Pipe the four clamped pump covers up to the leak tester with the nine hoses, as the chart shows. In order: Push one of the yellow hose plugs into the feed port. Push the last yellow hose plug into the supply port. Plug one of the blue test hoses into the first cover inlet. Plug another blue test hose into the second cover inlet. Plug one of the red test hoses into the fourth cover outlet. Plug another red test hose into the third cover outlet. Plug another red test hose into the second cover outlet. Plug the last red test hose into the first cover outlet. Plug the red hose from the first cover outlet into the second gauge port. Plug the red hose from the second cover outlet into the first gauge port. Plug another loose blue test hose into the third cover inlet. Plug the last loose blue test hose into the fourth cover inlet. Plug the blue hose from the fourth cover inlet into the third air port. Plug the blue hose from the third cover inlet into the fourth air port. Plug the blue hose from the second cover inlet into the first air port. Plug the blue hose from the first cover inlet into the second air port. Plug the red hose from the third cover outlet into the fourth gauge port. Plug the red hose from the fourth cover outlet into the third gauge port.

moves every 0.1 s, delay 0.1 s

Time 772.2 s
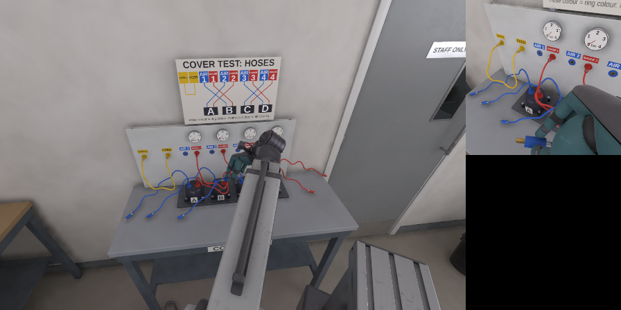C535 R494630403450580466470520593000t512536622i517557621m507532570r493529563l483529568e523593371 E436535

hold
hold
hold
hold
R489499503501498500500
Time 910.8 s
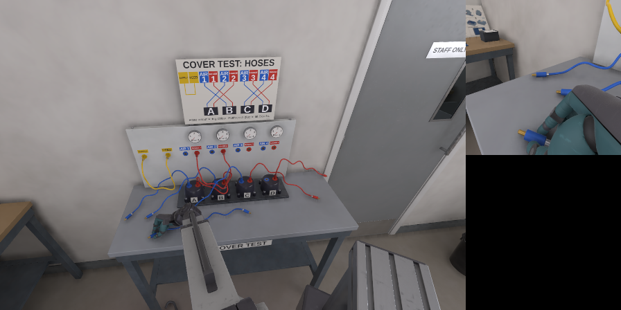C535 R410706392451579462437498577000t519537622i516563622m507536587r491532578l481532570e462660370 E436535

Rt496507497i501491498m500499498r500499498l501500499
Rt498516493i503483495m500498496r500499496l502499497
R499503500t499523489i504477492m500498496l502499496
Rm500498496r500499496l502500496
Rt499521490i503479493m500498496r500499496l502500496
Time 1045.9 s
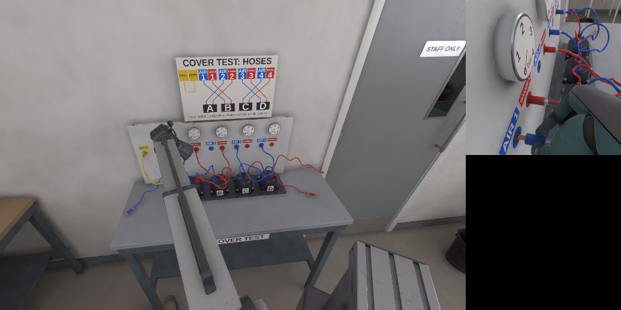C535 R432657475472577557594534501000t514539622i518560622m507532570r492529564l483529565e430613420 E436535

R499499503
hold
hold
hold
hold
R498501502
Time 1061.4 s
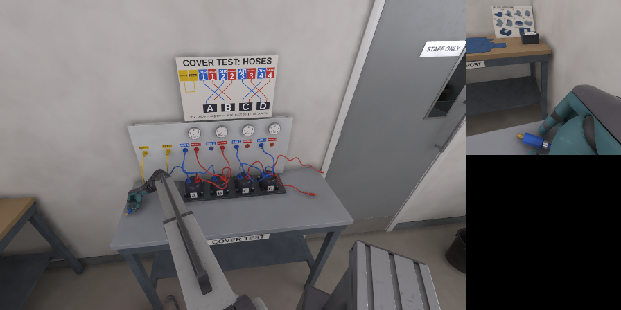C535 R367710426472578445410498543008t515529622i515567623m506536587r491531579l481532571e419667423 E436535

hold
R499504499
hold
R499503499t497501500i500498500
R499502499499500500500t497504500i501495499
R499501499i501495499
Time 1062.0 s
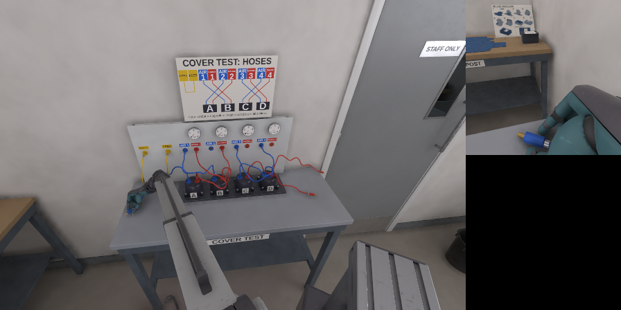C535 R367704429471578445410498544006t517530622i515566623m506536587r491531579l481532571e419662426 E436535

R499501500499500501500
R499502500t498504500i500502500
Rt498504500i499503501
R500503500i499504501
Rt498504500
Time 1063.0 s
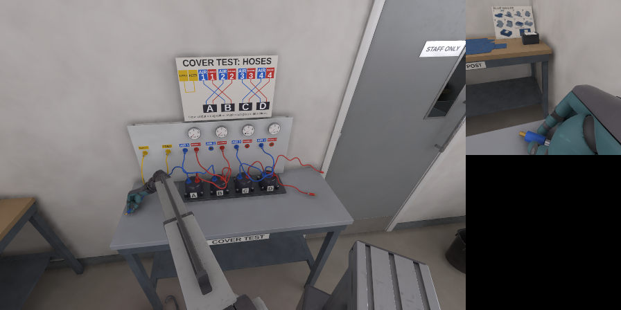C535 R367704429471577444410498544000t518537623i516563622m506536587r491531579l481532571e419662427 E436535

Rt499515493i502485497m500498496r500499496l502499496
Rt500520491i503479494
Rt500520491i503479494m501498496r500499496l502499496
R500499500t500521491m501498496r500499496l502499496
R500495500m501498496r500499496l501499496
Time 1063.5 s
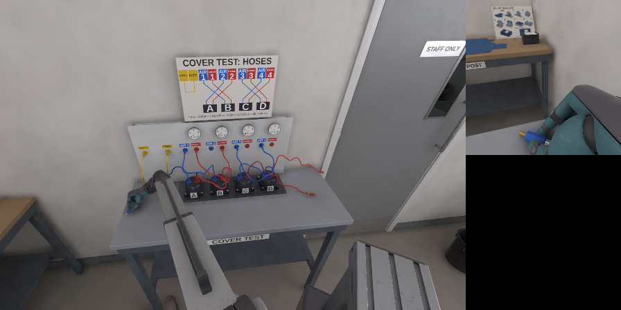C535 R366711426471577443410498543000t518539622i516561622m506534583r492530575l483531566e419669423 E436535

R500492500t500518492i503484495m500499496r500499496l501499496
R500491500t500513495i501491498m500499496r500499496l501499496
R500494500t500511496i501494498m500499496r500499496
Rt500513496i501491498m500499496r500499496l501500497
Rm500499496r500499496
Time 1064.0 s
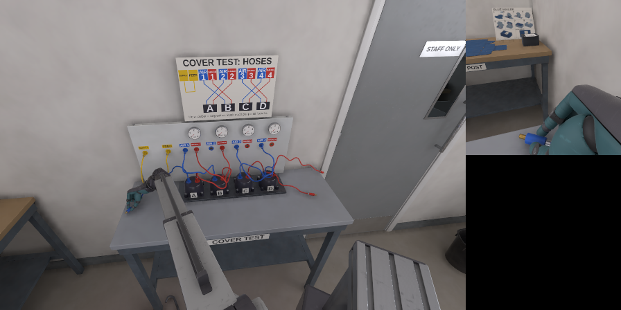C535 R367708425471577444410498543000t516538622i516561622m507533578r492529569l484530560e419666423 E436535

Rm500499496r500499496l500501499
R499499500t501514495i502488497m500499496r500500497
R499498500t503521491i503482494m500500497l500501500
R499496500t503523489i503480493m500500497r500501498l500501500
R499495500m500500497r500501498
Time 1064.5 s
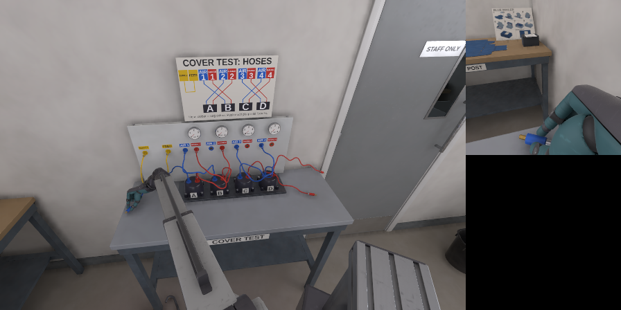C535 R367707425471577443410498543000t515538623i516561622m507532574r492528566l483530558e419666423 E436535

R500495500m500500497r500500497
R500496500r500500497
R500496500
R499497500
hold
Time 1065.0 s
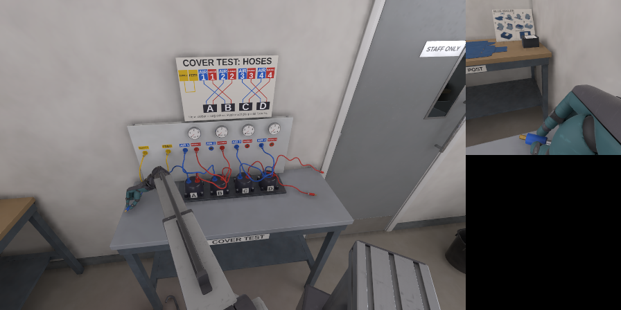C535 R367705425471577444410498543000t515539622i516561622m507532571r492528564l483531557e419663423 E436535

hold
hold
Rt503522490l501499506
hold
hold
Rl502500505
Rl502500505
Rl502500505
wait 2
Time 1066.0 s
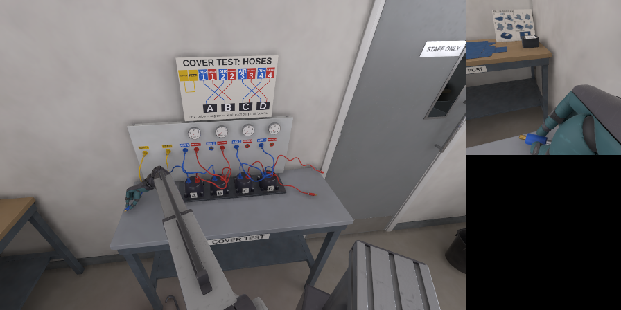C535 R367705425471577443410498543000t514539622i516561622m507532570r493529564l483529564e419663423 E436535

hold
R505496492
R512492483
R518490477
R523491475
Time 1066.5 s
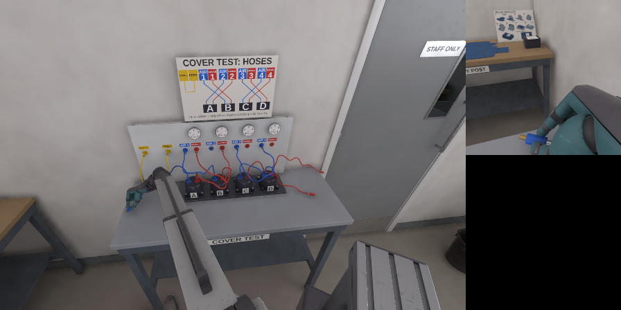C535 R370702421471577444410498543000t514539622i516561622m507532570r493529564l483529566e421662420 E436535

R530493472
R537494470
R543494470
R546494473500501499500
R549493481500502499500
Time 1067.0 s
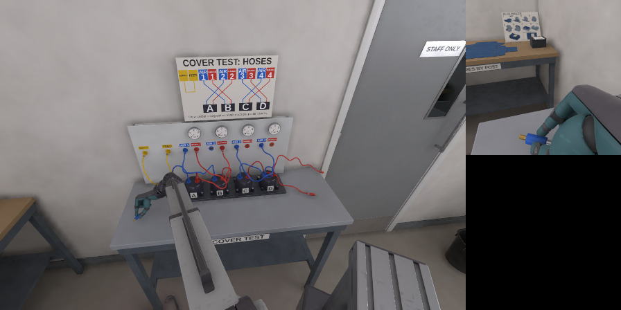C535 R389699406471577444410497544000t514539622i516561622m507532570r493529564l483529566e437658404 E436535

R552493489499503500500
R554494495499503500500
R555495498499504499500
R555494499500505499500
R554493499500506499500
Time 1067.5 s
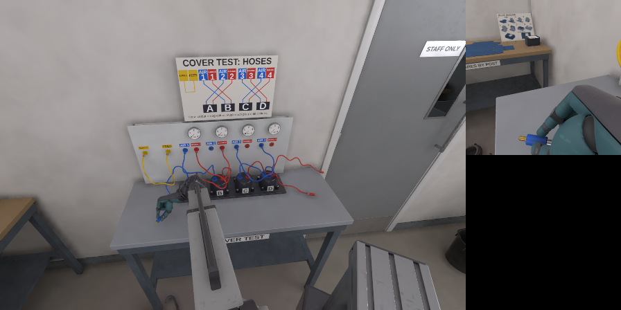C535 R417695402467577446414498550000t513539622i516561622m507532570r493529564l483529566e462654394 E436535

R551489502498509497500
R547485506495512494500
R538481510493516492500
R530477513492519491500
R526475514492522490500
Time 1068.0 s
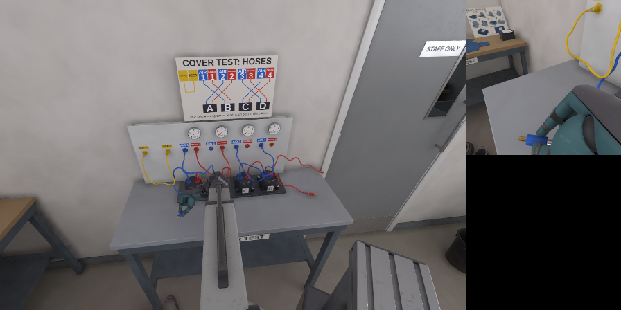C535 R440683406462577449425506566000t513539622i516561622m507532570r493529564l483529566e484640392 E436535

R525475514492523491500
R525475514493523492500
R525475514494523493500
R525475514494523494500
R524475513495524495500
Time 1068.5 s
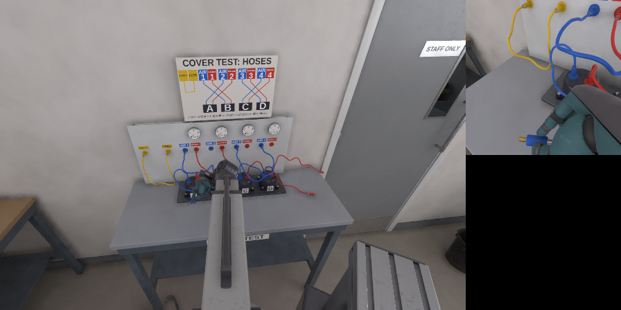C535 R455668414452576457463527589000t513539622i516561622m507532570r493529564l483529566e492625387 E436535

R524475513496525495500
R523475513497524496500
R519473515497524497500
R514470518498525498500
R510467521500525499500
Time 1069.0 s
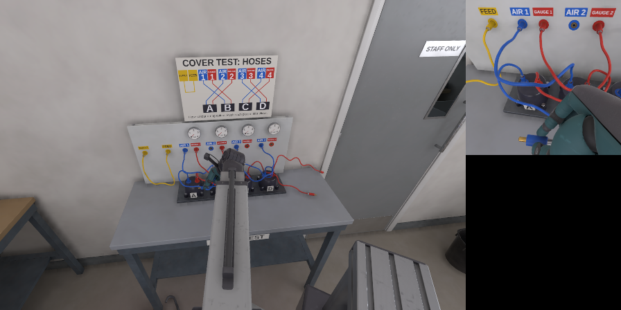C535 R466656421443577473502535594000t513539622i516561622m507532570r493529564l483529566e496612383 E436535

R508466522501525500500
R507466522501525501500
R507466522502525502500
R507466521503524504500
R506469522503524504500
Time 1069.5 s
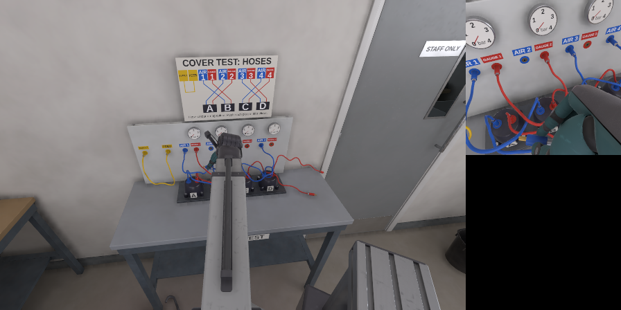C535 R471637435435576505546534582000t513539622i516561622m507532570r493529564l483529566e493598383 E436535

R503482526501524505500
R499498531499524505500
R496513535497524505500
R494522537497524505500
R493525537498524505500
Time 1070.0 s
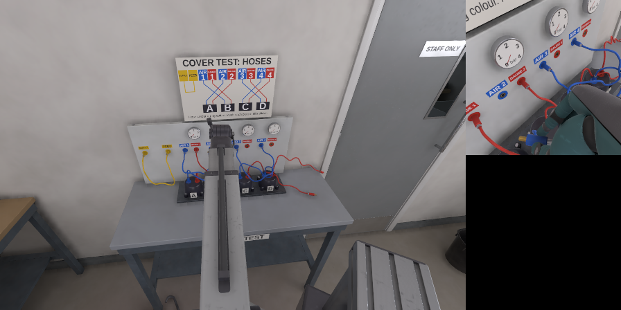C535 R472634452437571532573541554000t513539622i516561622m507532570r493529564l483529566e487593392 E436535

R494524536499523505500
R494522530500520504500
R495520525500516503500
R494519522501515503500
R495518522501514503500
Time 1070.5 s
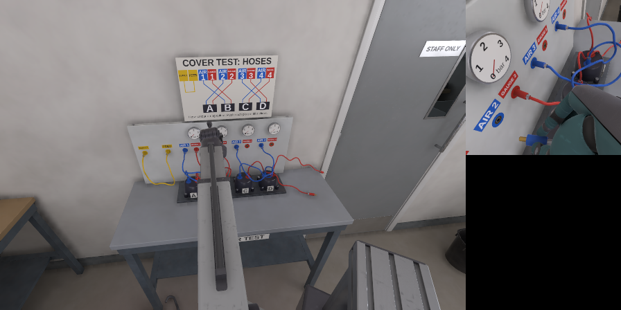C535 R470645469447567552584548525000t513539622i516561622m507532570r493529564l483529566e477603407 E436535

R495516519502512502500
R495513516502510501500
R497508509501506501500
hold
hold
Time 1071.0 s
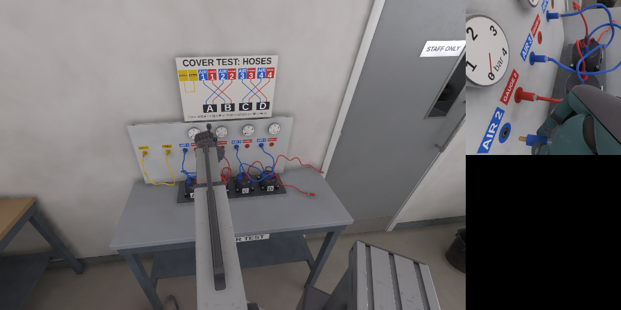C535 R469652477454564562586550511000t513539622i516561622m507532570r493529564l483529566e472610415 E436535

hold
hold
hold
R498499501499502498500
R497498501497503497500
R496498502497504496500
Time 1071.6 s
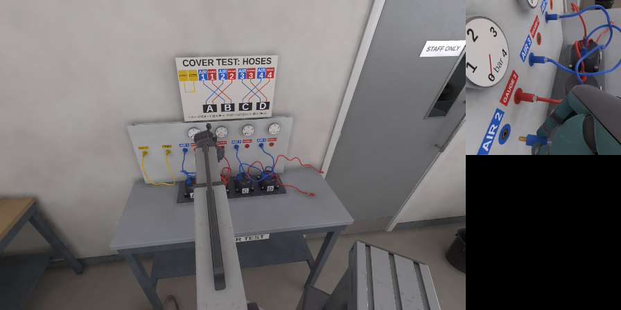C535 R469652477456565562587549509000t513539622i516561622m507532570r493529564l483529566e471610416 E436535

R497498502497504496500
R497499502497504496500
R497499502497504497500
R497499502498504497500
R497498502498503497500
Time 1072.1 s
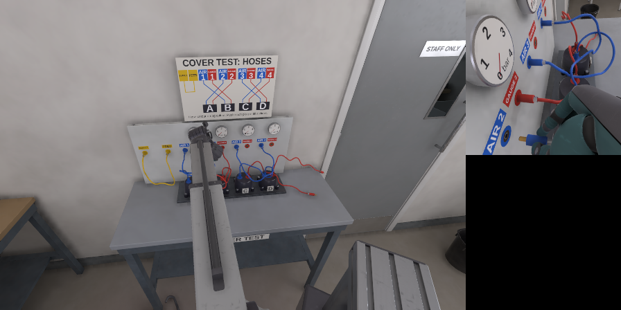C535 R469651478465571561590544500000t513539622i516561622m507532570r493529564l483529566e466608420 E436535

hold
R498500501499501499500
hold
hold
R498500504501499500500
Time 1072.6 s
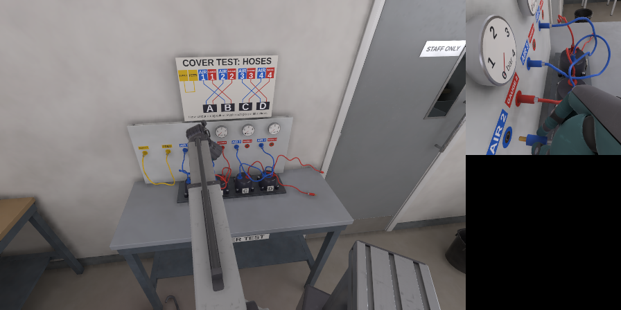C535 R469651479468573560591542497000t513539622i516561622m507532570r493529564l483529566e464607422 E436535

R498500509
R497500511
R497500509
R498500507
R498500505
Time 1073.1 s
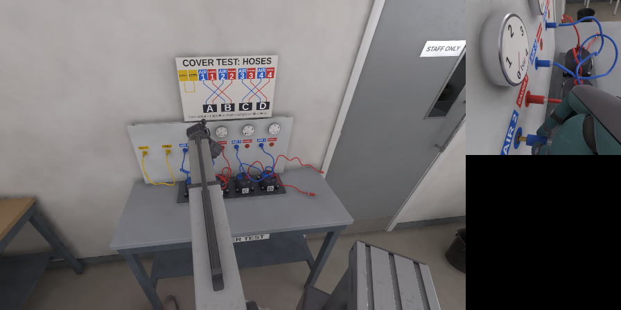C535 R468651483468573561591542498000t513539622i516561622m507532570r493529564l483529566e463607425 E436535

hold
hold
R499500501
hold
hold
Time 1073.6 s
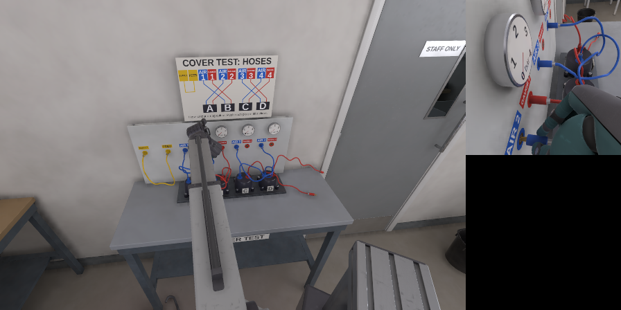C535 R468651484468573561591542498000t513539622i516561622m507532570r493529564l483529566e463607426 E436535

R498500502
R497500503
R497500504
R497500505
R497501506
R497501505
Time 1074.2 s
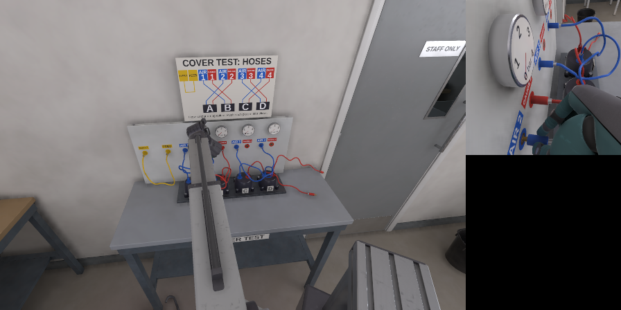C535 R468651484468573561591542498000t512540622i516561622m507532570r493529564l483529566e463607428 E436535

hold
hold
Rt504501498i500501500m500502512r499501510l499504505
Rt504487500i499505501l499504506
Rt505483500i499507501l500504506
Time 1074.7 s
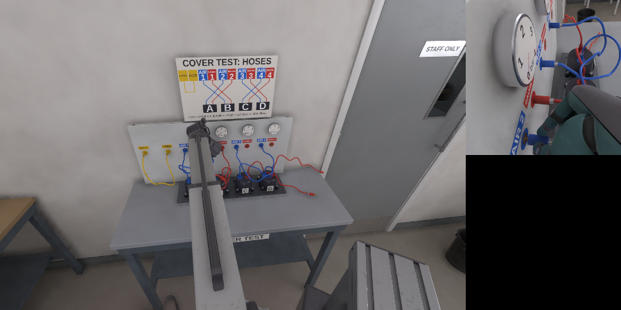C535 R467651485468573561591542498000t512540622i516561622m507533570r493529564l483529566e463607428 E436535

Rt503483500
Rt500495500i500502500m500501503r499501503
Rt499501500m500501503r499501503l502501500
Rt498504501i500499500m500501503
Rm500501503r500501503l502500498
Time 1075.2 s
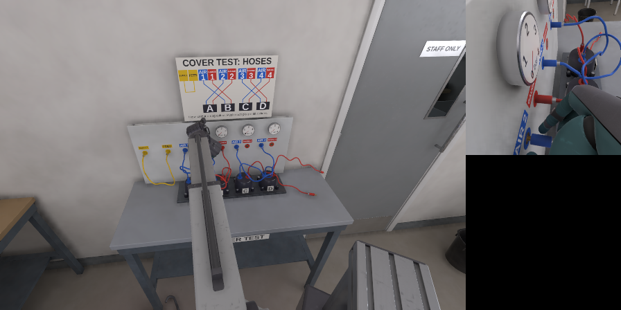C535 R467651486468572561591542498011t516525621i515568623m507535584r492530574l481533573e463607428 E436535

R499500499l503500498
Rt500501500l503500497
R499499498r499500502
R500497498l503500498
R502494497l503500498
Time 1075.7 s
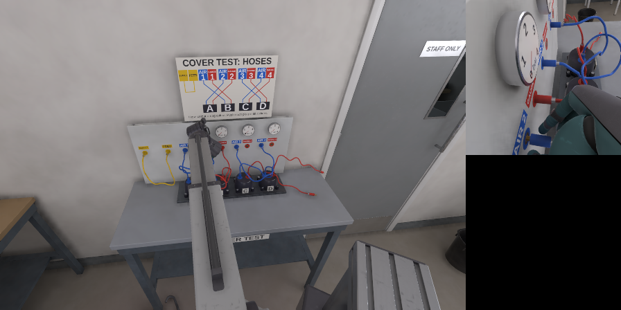C535 R467651485468572561591542498009t515528622i515568623m507536587r492531577l482533571e463607428 E436535

R504489496l503500499
R506485494l501500500
R507484493l500500501
R507485494l499500502
R504491497
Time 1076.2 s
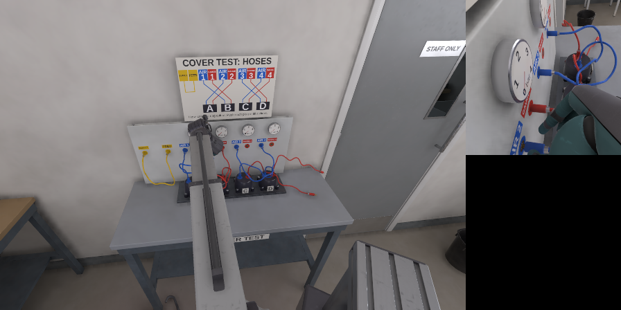C535 R470645483467572561591542498009t515528622i515567623m507536587r491531579l483533569e465602425 E436535

hold
Rl500500501
hold
Rt506498500i504501500m499496504r500498505l502497502
Rt507498500i506501500m499501508r499503510l501498504
Ri505500500m498512515r498510516l498505511
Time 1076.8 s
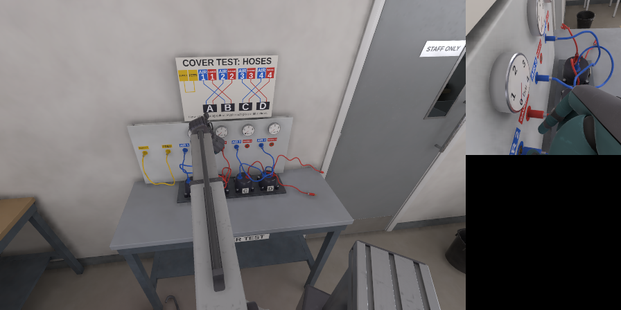C535 R472643482468572561591542498009t518527622i517568623m506534589r491530581l483531571e466600425 E436535

Rm499513516r498512515l496508513
Rm500515514r499513514l496509513
Rm501517512r500515513l498508510
Rm499518511r499517512l499507508
Rm499515509r499516510l500506507
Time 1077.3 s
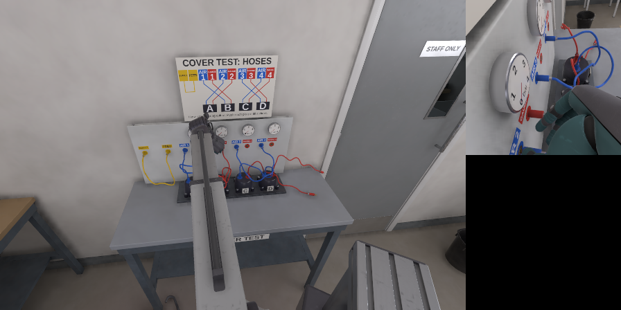C535 R472643482468572561591542498020t522526622i521568623m505555610r489549604l479541588e466600425 E436535

Rm499510507r499512507l500504506
Rm500507505r500509506l500504505
Rm500506505r500507505l500504505
Rm500506504r500506504l499505505
Rr499506504l499505504
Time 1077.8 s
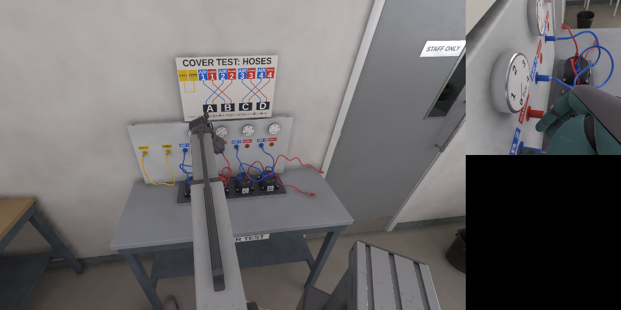C535 R472643482468572561591542498027t522526622i521568623m504569620r488565614l478547596e466600425 E436535

R498500499501500500500r499507504l499505504
R497503497505501499500l499505504
R496506495509503499500l499505503
R495510493512505499500l499505503
R494511493513505500500l499506503
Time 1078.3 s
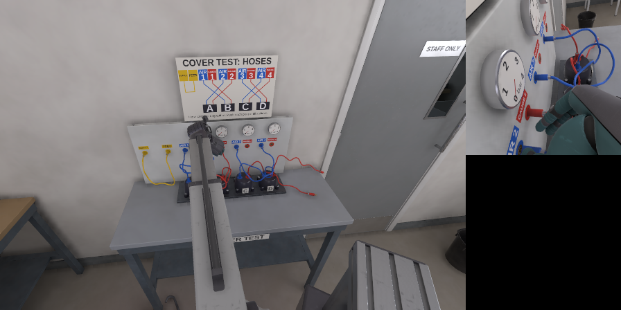C535 R471645481470567568591541499030t522526622i521568623m504573623r487574620l477556603e465603421 E436535

R493512492514504501500l499505502
R494513492514503501500l499506502
R494512493513502501500l499506502
R494511495512501502500l499505501
R495510498510500502500l498506501
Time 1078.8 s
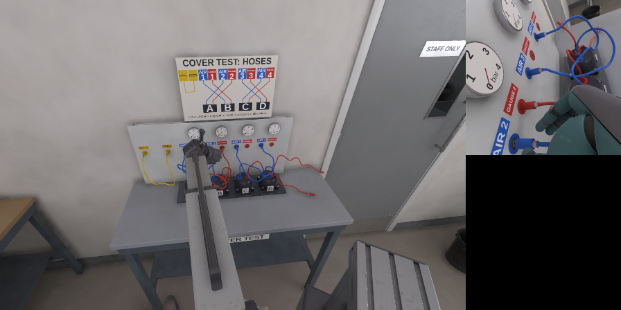C535 R468650478473548584590542504030t522526622i521568623m504573623r487574620l475565607e462616410 E436535

R495509500509500502500l498507501
R495508500508500502500
R496507500507500502500l499506500
R497505500504500501500l499504500
hold
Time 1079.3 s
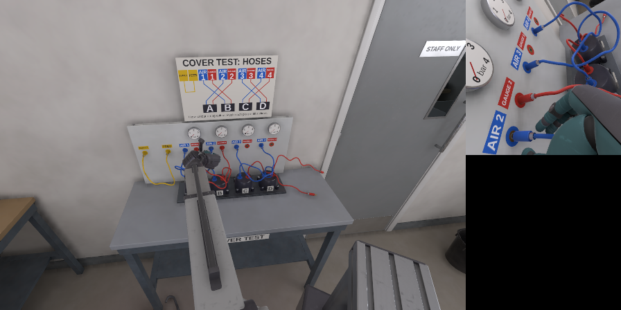C535 R467654478472534590589545511030t522526622i521568623m504573623r487574620l473574608e461626405 E436535

hold
hold
hold
Rt500515500i501488498
Rt500519498i500485497
Ri500485497
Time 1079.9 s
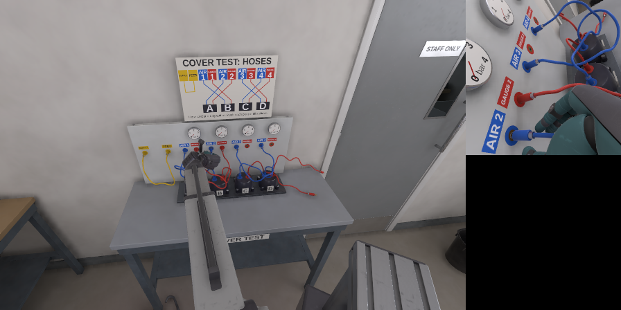C535 R467654478472534590589545511021t522532622i521562622m504573623r487574620l473576608e461627404 E436535

hold
hold
Ri499492497
hold
hold
hold
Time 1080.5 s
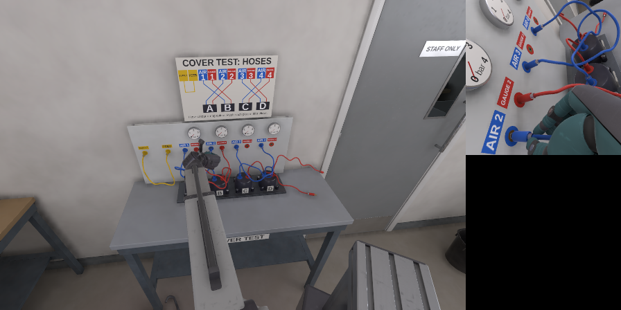C535 R467654478472534590589545511011t522540622i521559622m504573623r487574620l473576608e461627404 E436535

hold
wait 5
R498500503
R498499505
R499499506
R500499508
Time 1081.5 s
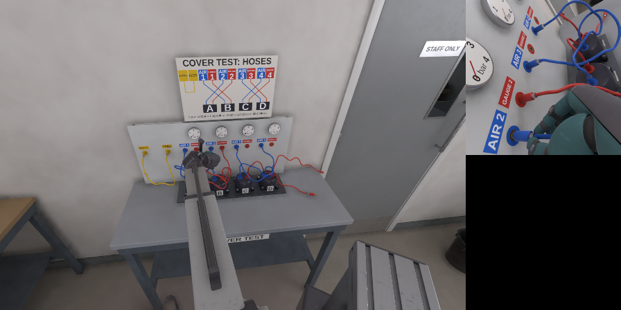C535 R466654479472534590589545511011t521541621i521559622m504573623r487574620l473576608e461627405 E436535

R499500510
R498501511i500491498
R498501511t501507498i500487496
R498501512t502511496
R497502512t502515495i499481493
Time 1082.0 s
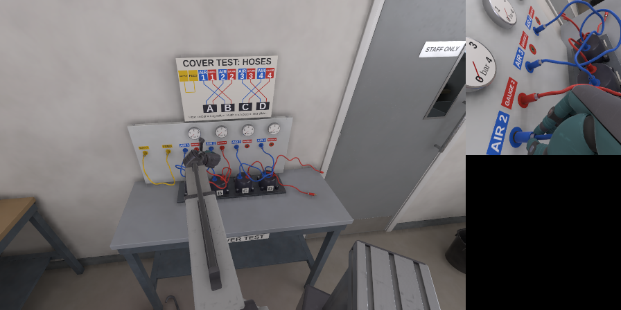C535 R467654481472534590589545511011t521539622i521557622m504573623r487574620l473576608e461626408 E436535

R497502511t502516494i498479491
Rt502520492i498478491
R497501510t502526488
Rt501531483
Rt500533481
Rt499535480
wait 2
R498501511
